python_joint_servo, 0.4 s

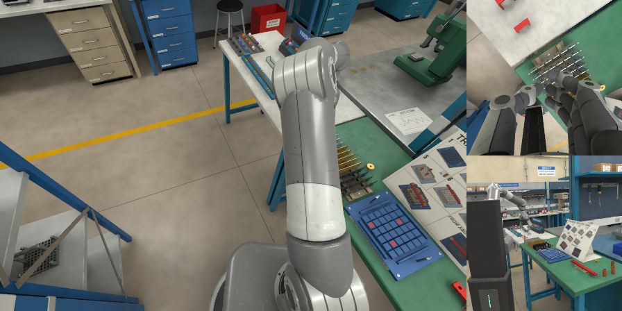R joints -16 50 -41 77 6 74 51, 699 -128 156, -2 -12 -99, -14 -98 12, 5, tips 0 -15 176, 30 13 178, 0 13 178, -30 13 178. Torso joints 816. Base. Camera 13 164 816, 58 5 -81, 9 -100 0
arm.servo_j([-0.286, 0.876, -0.723, 1.350, 0.105, 1.299, 0.898])
arm.gripper.move(0.005)
arm.move_thumb(0.000, -0.015, 0.176)
arm.move_index(0.030, 0.013, 0.178)
arm.move_middle(0.000, 0.013, 0.178)
arm.move_ring(-0.030, 0.013, 0.178)
torso.move(0.816)
base.move(0.000, 0.000, 0.000)

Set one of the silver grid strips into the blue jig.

arm.servo_j([-0.248, 1.020, -0.800, 1.171, 0.145, 1.460, 1.223])
arm.gripper.move(0.004)
arm.move_thumb(0.000, -0.015, 0.175)
arm.move_middle(0.000, 0.012, 0.177)
